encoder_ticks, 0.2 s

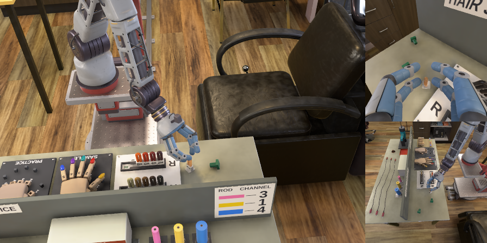R joints -34 31 134 -13 -34 95, 740 345 80, 54 52 -67, 69 -73 0, 22, tips 18 -19 147, 18 19 147, -18 19 146, -18 -19 146. Torso joints 405. Camera 1620 322 1077, -72 1 -69, 6 100 -5
1662,2398,3577,1899,1664,3126,22,18,-19,147,18,19,147,-18,19,146,-18,-19,146,405

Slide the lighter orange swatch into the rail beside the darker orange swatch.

1664,2426,3569,1895,1643,3122,22,18,-19,147,18,18,146,-18,19,146,-18,-19,146,405
